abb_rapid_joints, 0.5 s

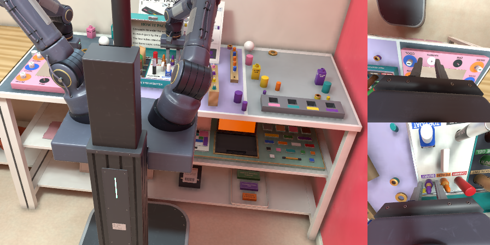R joints -8 59 7 73 -31 57 32, 571 -89 849, 0 0 -100, 1 100 0, 31. L joints 76 14 67 128 -43 51 19, 311 309 927, 0 0 -100, -1 100 0, 32. Torso joints 514. Base. Camera -1074 -245 1749, 79 4 -61, 9 -100 5
T_ROB_R: MoveAbsJ [-7.8,58.7,7.2,73.3,-31.2,56.8,31.8], vmax, fine, tool0;
T_ROB_R: g_MoveTo 31.0;
T_ROB_L: MoveAbsJ [76.3,13.9,66.8,128.3,-43.5,51.0,19.4], vmax, fine, tool0;
T_ROB_L: g_MoveTo 32.2;
Set_torso [514.1];
Set_base [0.0,0.0,0.0];

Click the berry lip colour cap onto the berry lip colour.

T_ROB_R: MoveAbsJ [-8.3,55.4,7.7,73.7,-30.2,59.7,31.2], vmax, fine, tool0;
Set_base [0.2,0.1,0.0];
